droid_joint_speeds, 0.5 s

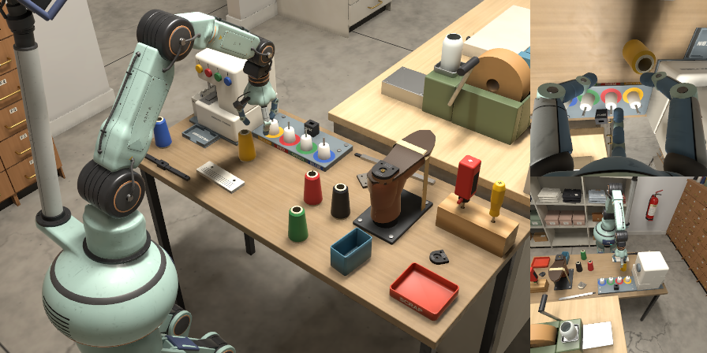R joints -3 24 92 4 52 -60, 513 41 937, 3 7 -100, 50 86 7, 70, tips 0 -43 147, 37 21 146, -37 21 146. Torso joints 230. Base. Camera -588 -1104 2025, 54 56 -63, 68 -73 -7

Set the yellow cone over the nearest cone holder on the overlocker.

[-0.15, -0.13, 0.22, 0.02, -0.13, 0.13, 0.51, 0.000, 0.000, 0.000, 0.000, 0.000, 0.000, 0.000, 0.000, 0.000, 0.000, 0.000, 0.000, 0.000]
